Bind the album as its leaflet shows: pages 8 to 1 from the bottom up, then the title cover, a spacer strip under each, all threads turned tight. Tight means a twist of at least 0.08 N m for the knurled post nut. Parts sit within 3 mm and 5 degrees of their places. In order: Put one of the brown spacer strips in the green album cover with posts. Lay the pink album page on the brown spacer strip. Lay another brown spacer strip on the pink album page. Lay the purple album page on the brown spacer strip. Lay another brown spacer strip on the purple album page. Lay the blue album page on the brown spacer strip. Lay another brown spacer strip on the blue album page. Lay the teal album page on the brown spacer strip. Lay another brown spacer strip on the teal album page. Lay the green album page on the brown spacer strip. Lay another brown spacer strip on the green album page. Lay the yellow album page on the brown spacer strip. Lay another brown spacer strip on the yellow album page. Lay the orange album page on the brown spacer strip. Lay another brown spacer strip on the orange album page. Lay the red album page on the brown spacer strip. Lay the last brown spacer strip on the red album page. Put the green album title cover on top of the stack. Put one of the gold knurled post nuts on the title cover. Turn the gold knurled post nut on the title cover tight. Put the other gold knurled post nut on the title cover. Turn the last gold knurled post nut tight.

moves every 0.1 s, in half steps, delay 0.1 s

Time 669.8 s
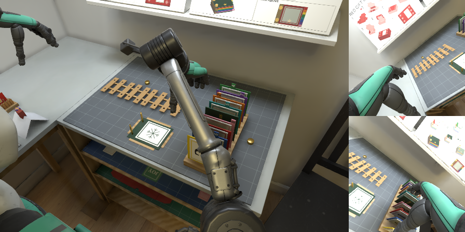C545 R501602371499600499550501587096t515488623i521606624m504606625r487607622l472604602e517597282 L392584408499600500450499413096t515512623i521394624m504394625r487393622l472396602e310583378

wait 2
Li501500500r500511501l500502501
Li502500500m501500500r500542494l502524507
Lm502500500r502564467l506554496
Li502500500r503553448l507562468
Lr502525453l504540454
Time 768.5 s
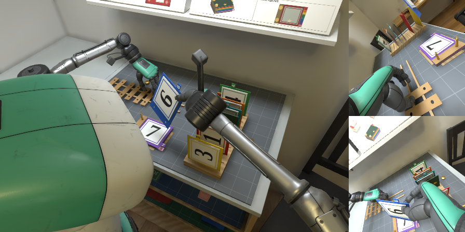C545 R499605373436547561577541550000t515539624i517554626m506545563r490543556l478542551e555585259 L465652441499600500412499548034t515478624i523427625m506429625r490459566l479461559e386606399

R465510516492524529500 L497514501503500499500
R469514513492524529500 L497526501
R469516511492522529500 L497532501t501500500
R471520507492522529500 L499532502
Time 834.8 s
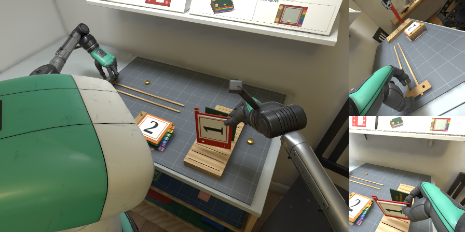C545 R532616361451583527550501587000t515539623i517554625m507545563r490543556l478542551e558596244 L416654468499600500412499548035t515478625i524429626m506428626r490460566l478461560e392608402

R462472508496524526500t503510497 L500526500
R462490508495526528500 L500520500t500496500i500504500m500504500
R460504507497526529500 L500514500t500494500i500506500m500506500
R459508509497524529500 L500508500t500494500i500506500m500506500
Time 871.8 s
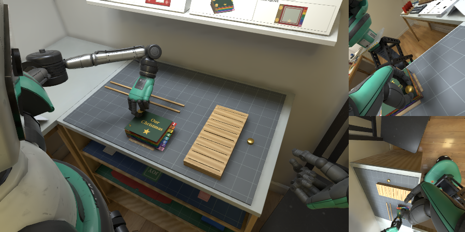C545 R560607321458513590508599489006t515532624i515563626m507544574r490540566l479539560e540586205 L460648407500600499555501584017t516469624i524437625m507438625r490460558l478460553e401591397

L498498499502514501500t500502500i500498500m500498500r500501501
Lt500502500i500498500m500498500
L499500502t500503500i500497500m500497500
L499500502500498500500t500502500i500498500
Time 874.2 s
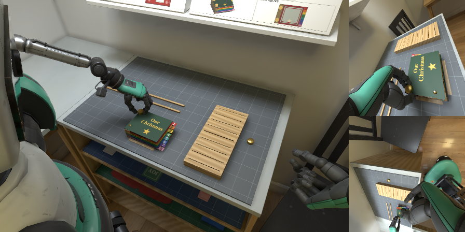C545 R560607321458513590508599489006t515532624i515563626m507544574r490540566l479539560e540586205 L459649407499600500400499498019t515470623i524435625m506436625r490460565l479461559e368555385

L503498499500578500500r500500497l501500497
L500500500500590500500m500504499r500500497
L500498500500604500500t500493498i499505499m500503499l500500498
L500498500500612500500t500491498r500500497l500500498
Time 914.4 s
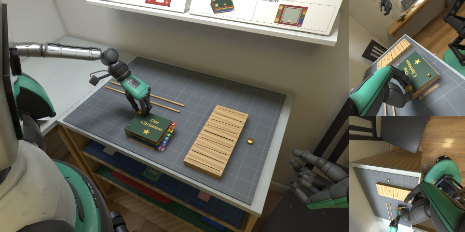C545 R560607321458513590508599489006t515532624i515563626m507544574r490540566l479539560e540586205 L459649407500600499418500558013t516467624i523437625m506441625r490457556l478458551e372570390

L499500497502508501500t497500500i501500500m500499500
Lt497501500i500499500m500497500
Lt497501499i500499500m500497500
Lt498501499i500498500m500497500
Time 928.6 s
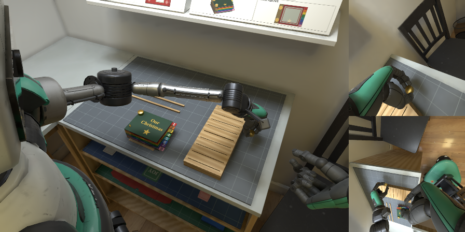C545 R560607321458513590507599489006t515532624i515563626m507544574r490540566l479539560e540586205 L556649378499600501416500446017t515469624i523437625m506438625r491459560l479460555e451599382

L403474520507530499500
L386484524507532499500
L384490523507532499500
L385492521504532500500
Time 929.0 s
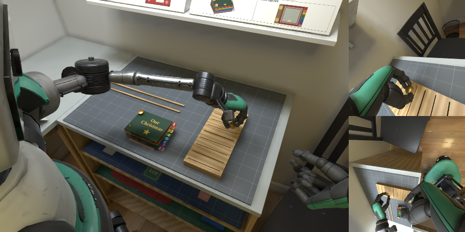C545 R560607321458513590508599489006t515532624i515563626m507544574r490540566l479539560e540586205 L537643382502600506407504463017t515469624i523437625m506438625r491459560l479460555e431596393

L388492520502532501500
L388490520499530502500
L386488519498528504500
L384490519496526505500
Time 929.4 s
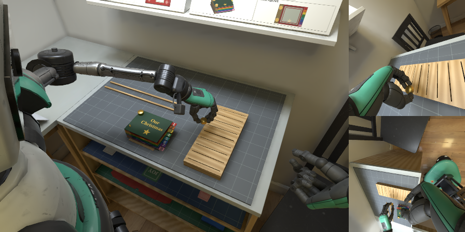C545 R560607321458513590507599489006t515532624i515563626m507544574r490540566l479539560e540586205 L511641387504600508401505488017t515469624i523437625m506438625r491459560l479460555e399587398

L385490517496524505500
L385490515496524505500
L386490513496522505500
L385494511494520504500
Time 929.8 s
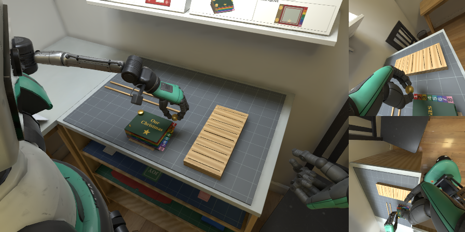C545 R560607321458513590508599489006t515532624i515563626m507544574r490540566l479539560e540586205 L489639390502600505400502503017t515469624i523437625m506438625r491459560l479460555e381577394

L386496509494518504500
L386502509495518502500e430442440
L390510508495516502500e439456440
L413524507497512503500
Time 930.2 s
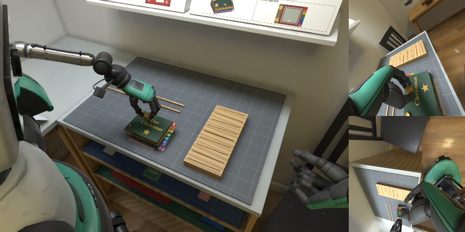C545 R560607321458513590508599489006t515532624i515563626m507544574r490540566l479539560e540586205 L465639391501600502401500517017t515469624i523437625m506438625r491459560l479460555e364563383

L439532507497510501500
L465530505
L488518502499502502500
hold
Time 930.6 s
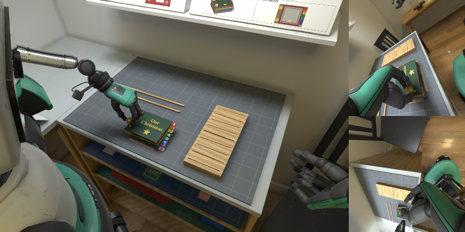C545 R560607321458513590508599489006t515532624i515563626m507544574r490540566l479539560e540586205 L451644392500600500403500524017t515469624i523437625m506438625r491459560l479460555e358559377

hold
hold
L499502497
L498506495
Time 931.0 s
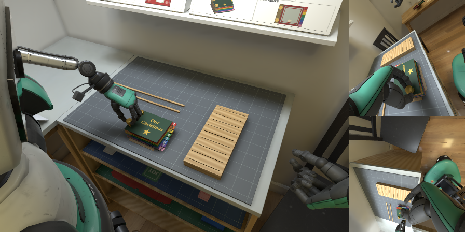C545 R560607321458513590508599489006t515532624i515563626m507544574r490540566l479539560e540586205 L451645392500600500403500524017t515469624i523437625m506438625r491459560l479460555e358559377

L500508496
L499506497
L500506500
L500506500
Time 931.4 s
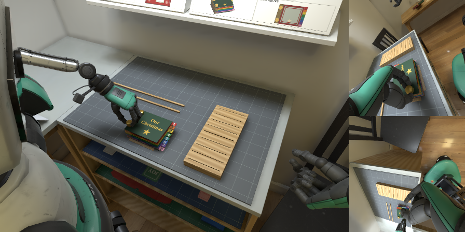C545 R560607321458513590508599489006t515532624i515563626m507544574r490540566l479539560e540586205 L451647391500600500403500524017t515469624i523437625m506438625r491459560l479460555e358559377

hold
L498502499
L499502497
hold
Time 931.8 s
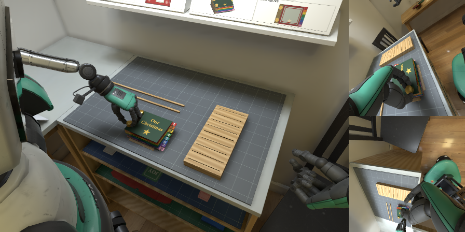C545 R560607321458513590508599489006t515532624i515563626m507544574r490540566l479539560e540586205 L451647391500600500403500524017t515469624i523437625m506438625r491459560l479460555e358560377

L500502500
L499502502
hold
L500502500
hold
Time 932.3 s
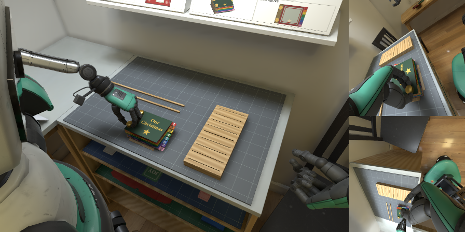C545 R560607321458513590508599489006t515532624i515563626m507544574r490540566l479539560e540586205 L451648391500600500403500524017t515469624i523437625m506437625r491459560l479460555e359560378

hold
hold
L499500502500524500500t500493498i500504499m500504499r499499499l500499499
L499500502500550500500t500489497i500506499m500505499r499499498l500499498
L500502500499580502500m500506498r500499497
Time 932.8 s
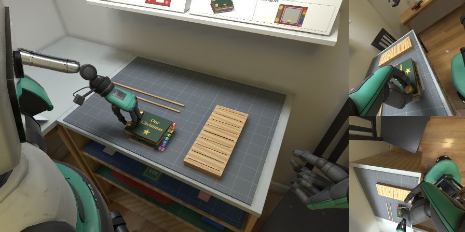C545 R560607320458513590508599489006t515532624i515563626m507544574r490540566l479539560e540586205 L451648391499600500405499530016t515468624i524437625m506438625r490459560l479460555e359561378

L502502501499600502500l500499498
L502500501498610499500t501492497m500505498r500499498l500499498
L502500501498614499500t501493498i499504499m500504499
L500500500500614500500t501495499i499503499m500503499
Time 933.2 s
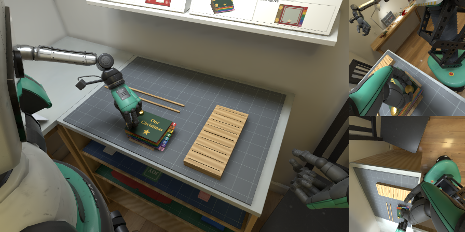C545 R560607321458513590508599489006t515532624i515563626m507544574r490540566l479539560e540586205 L451648392500600499454501589015t514468624i524438625m506438625r490458557l478459552e373572390

L500500500500612500500
L500500500502612501500t500495499e582534532
L500502500501614503500t500495499l501500501
L500500500501614503500t500496499r500500501
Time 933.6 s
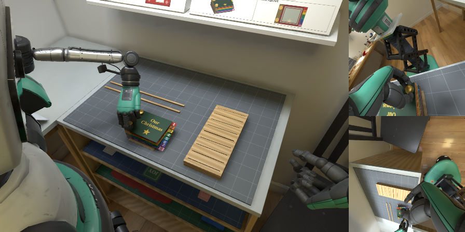C545 R560607321458513590508599489006t515532624i515563626m507544574r490540566l479539560e540586205 L451648391500600499524501597016t515468624i524438625m506438625r490458557l478458551e385578396

L501502498499608502500t500497499i499502499m500502499
L501500498500588500500t500499500i500501500m500501500l499500500e540508508
L500500500500564500500t500501500i500499500m500499500r500500499
L500500500500536500500t500501500i500499500m500498500l500500499
